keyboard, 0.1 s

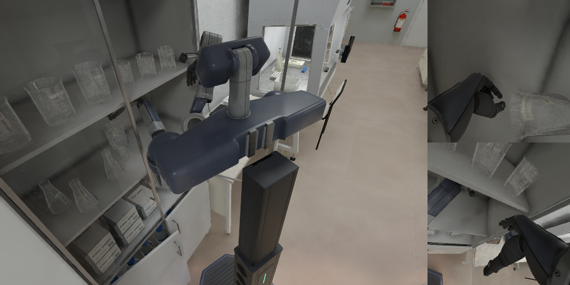R -94 431 926, 0 100 0, -56 0 83, 96, tips 15 -12 123, 21 106 124, 4 106 125, -13 107 122, -28 104 102. L -545 593 975, -65 71 -27, 58 24 -78, 0, tips 15 -35 124, 16 -58 125, 7 -43 74, -10 -41 66, -21 -40 59. Camera 1934, -2 62 78, 100 4 0

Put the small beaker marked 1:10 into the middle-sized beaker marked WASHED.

L> d1 s6 i1 q1 z5 thumb 0 5 0 index -1 -5 0
